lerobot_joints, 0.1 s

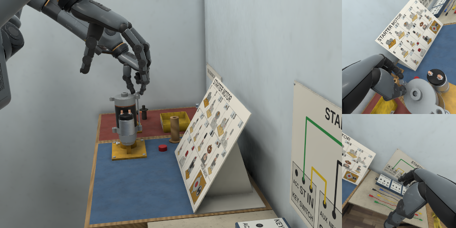R joints 57 79 -16 111 -101 96 -141, 502 -220 1285, 0 0 -100, 100 0 0, 96, tips 17 -13 122, 29 106 123, 6 107 125, -18 107 121. L joints 35 128 -72 116 -24 20 121, 443 437 1064, 2 0 -100, -96 28 -2, 9, tips 16 -29 124, 25 -64 125, 6 -43 74, -13 -40 67. Torso joints 736. Base. Camera 675 -1080 1461, -7 95 -31, 100 6 -5
{"right_j1.pos": 56.5, "right_j2.pos": 79.3, "right_j3.pos": -16.5, "right_j4.pos": 110.9, "right_j5.pos": -101.5, "right_j6.pos": 96.1, "right_j7.pos": -140.8, "right_grip.pos": 100, "right_thumb_x.pos": 16.8, "right_thumb_y.pos": -12.7, "right_thumb_z.pos": 121.9, "right_index_x.pos": 29.1, "right_index_y.pos": 106.0, "right_index_z.pos": 123.5, "right_middle_x.pos": 5.6, "right_middle_y.pos": 107.0, "right_middle_z.pos": 124.6, "right_ring_x.pos": -18.0, "right_ring_y.pos": 106.8, "right_ring_z.pos": 121.1, "left_j1.pos": 35.0, "left_j2.pos": 128.1, "left_j3.pos": -72.3, "left_j4.pos": 116.3, "left_j5.pos": -23.7, "left_j6.pos": 19.9, "left_j7.pos": 120.5, "left_grip.pos": 9, "left_thumb_x.pos": 16.4, "left_thumb_y.pos": -28.6, "left_thumb_z.pos": 123.6, "left_index_x.pos": 25.1, "left_index_y.pos": -64.4, "left_index_z.pos": 124.7, "left_middle_x.pos": 5.6, "left_middle_y.pos": -43.4, "left_middle_z.pos": 74.3, "left_ring_x.pos": -13.1, "left_ring_y.pos": -39.9, "left_ring_z.pos": 66.9, "t1.pos": 735.6, "forward.pos": 0.0, "left.pos": 0.0, "turn_left.pos": 0.0}

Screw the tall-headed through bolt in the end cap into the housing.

{"right_j1.pos": 56.4, "right_j2.pos": 79.3, "right_j3.pos": -16.5, "right_j4.pos": 110.8, "right_j5.pos": -101.5, "right_j6.pos": 96.1, "right_j7.pos": -140.8, "right_grip.pos": 100, "right_thumb_x.pos": 16.8, "right_thumb_y.pos": -12.7, "right_thumb_z.pos": 121.9, "right_index_x.pos": 29.1, "right_index_y.pos": 105.9, "right_index_z.pos": 123.5, "right_middle_x.pos": 5.6, "right_middle_y.pos": 107.0, "right_middle_z.pos": 124.6, "right_ring_x.pos": -18.0, "right_ring_y.pos": 106.8, "right_ring_z.pos": 121.1, "left_j1.pos": 35.3, "left_j2.pos": 127.8, "left_j3.pos": -72.6, "left_j4.pos": 116.0, "left_j5.pos": -23.6, "left_j6.pos": 20.4, "left_j7.pos": 119.9, "left_grip.pos": 9, "left_thumb_x.pos": 17.0, "left_thumb_y.pos": -30.0, "left_thumb_z.pos": 123.6, "left_index_x.pos": 25.0, "left_index_y.pos": -63.6, "left_index_z.pos": 125.5, "left_middle_x.pos": 5.6, "left_middle_y.pos": -43.4, "left_middle_z.pos": 74.0, "left_ring_x.pos": -13.1, "left_ring_y.pos": -39.9, "left_ring_z.pos": 67.1, "t1.pos": 735.6, "forward.pos": 0.0, "left.pos": 0.0, "turn_left.pos": 0.0}
